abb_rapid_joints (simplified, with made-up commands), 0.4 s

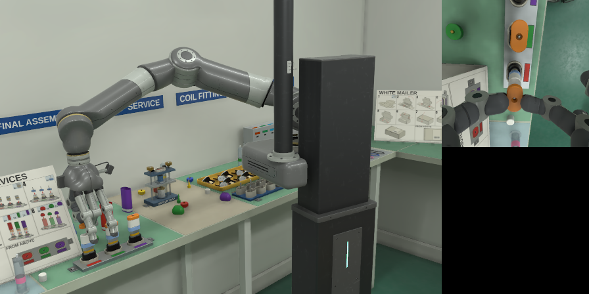R joints -53 66 54 71 -74 80 -109, 152 672 920, -2 0 -100, -97 -25 2, 13, tips 0 -20 158, 30 95 177, 0 16 160, -30 97 176. Torso joints 796. Base. Camera -1099 910 1434, 86 -46 -24, -48 -88 -3
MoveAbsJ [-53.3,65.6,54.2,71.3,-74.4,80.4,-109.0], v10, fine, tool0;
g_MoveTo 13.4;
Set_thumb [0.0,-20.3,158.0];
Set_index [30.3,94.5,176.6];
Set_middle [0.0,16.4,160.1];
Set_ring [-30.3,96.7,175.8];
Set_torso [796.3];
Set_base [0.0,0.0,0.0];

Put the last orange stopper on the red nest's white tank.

MoveAbsJ [-53.4,66.6,53.7,71.5,-74.6,79.0,-107.7], v40, fine, tool0;
g_MoveTo 0.0;
Set_thumb [0.0,-14.4,154.9];
Set_index [30.3,94.4,176.6];
Set_middle [0.0,7.4,155.8];
Set_ring [-30.3,96.3,176.0];
